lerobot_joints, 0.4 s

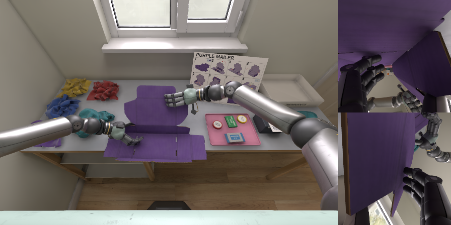R joints 56 35 -70 76 -34 26 -16, 645 -5 935, 19 91 -36, -82 35 45, 36, tips 0 -27 145, 23 27 146, 0 26 147, -23 26 146. L joints 56 57 -94 88 -21 29 -59, 512 162 799, 14 -82 -56, 99 8 13, 51, tips 0 39 145, 23 -37 145, 0 -30 146, -23 -30 146. Torso joints 760. Base. Head 0 52. Camera 127 0 1479, 61 0 -79, 0 -100 0
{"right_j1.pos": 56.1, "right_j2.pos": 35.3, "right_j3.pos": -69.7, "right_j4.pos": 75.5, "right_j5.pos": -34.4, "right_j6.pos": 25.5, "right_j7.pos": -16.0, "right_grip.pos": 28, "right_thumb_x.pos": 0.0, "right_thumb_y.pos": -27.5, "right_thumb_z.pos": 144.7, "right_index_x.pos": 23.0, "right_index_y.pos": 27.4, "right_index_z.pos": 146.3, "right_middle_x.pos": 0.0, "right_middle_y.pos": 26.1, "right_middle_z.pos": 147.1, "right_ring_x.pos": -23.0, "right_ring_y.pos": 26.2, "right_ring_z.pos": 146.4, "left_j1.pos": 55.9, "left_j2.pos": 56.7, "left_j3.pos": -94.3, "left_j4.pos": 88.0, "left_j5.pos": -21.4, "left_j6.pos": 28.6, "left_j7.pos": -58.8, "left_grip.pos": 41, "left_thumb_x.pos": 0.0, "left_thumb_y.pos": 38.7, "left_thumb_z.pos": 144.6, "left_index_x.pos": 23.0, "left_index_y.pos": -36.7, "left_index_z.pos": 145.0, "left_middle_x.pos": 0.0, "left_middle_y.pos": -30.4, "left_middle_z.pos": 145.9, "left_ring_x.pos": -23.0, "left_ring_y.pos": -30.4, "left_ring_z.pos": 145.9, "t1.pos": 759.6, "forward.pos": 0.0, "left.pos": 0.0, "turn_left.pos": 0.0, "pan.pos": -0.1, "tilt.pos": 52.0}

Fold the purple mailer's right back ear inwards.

{"right_j1.pos": 53.1, "right_j2.pos": 41.2, "right_j3.pos": -72.7, "right_j4.pos": 85.0, "right_j5.pos": -20.2, "right_j6.pos": 26.2, "right_j7.pos": -44.8, "right_grip.pos": 28, "right_thumb_x.pos": 0.0, "right_thumb_y.pos": -28.3, "right_thumb_z.pos": 144.7, "right_index_x.pos": 23.0, "right_index_y.pos": 23.4, "right_index_z.pos": 146.1, "right_middle_x.pos": 0.0, "right_middle_y.pos": 25.9, "right_middle_z.pos": 147.2, "right_ring_x.pos": -23.0, "right_ring_y.pos": 25.4, "right_ring_z.pos": 146.6, "left_j1.pos": 54.5, "left_j2.pos": 56.4, "left_j3.pos": -94.8, "left_j4.pos": 87.2, "left_j5.pos": -19.7, "left_j6.pos": 27.6, "left_j7.pos": -60.8, "left_grip.pos": 32, "left_thumb_x.pos": 0.0, "left_thumb_y.pos": 31.9, "left_thumb_z.pos": 144.0, "left_index_x.pos": 23.0, "left_index_y.pos": -32.7, "left_index_z.pos": 146.2, "left_middle_x.pos": 0.0, "left_middle_y.pos": -31.3, "left_middle_z.pos": 146.4, "left_ring_x.pos": -23.0, "left_ring_y.pos": -31.3, "left_ring_z.pos": 146.4, "t1.pos": 758.5, "forward.pos": 0.1, "left.pos": 0.0, "turn_left.pos": 0.0, "pan.pos": -0.2, "tilt.pos": 51.9}
